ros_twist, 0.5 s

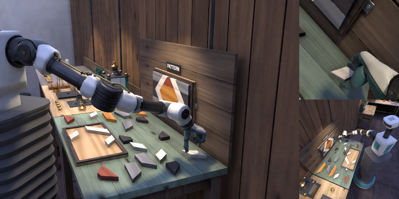R 336 -737 46, 2 -1 -100, 87 -49 2, 42, tips 15 8 124, 15 86 126, 7 43 74, -10 40 66, -21 39 59. Base. Camera -899 -1018 622, 89 36 -27, 37 -93 -1

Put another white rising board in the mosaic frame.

twist: {linear: {x: 0.002, y: -0.005, z: -0.035}, angular: {x: 0.00, y: 0.00, z: 0.00}}
gripper: {position: 0.042}
thumb: {thumb_x: 0.000, thumb_y: 0.000, thumb_z: 0.000}
index: {index_x: 0.000, index_y: 0.000, index_z: 0.000}
middle: {middle_x: 0.000, middle_y: 0.000, middle_z: 0.000}
ring: {ring_x: 0.000, ring_y: 0.000, ring_z: 0.000}
little: {little_x: 0.000, little_y: 0.000, little_z: 0.000}
cmd_vel: {linear: {x: 0.000, y: 0.000}, angular: {z: 0.000}}
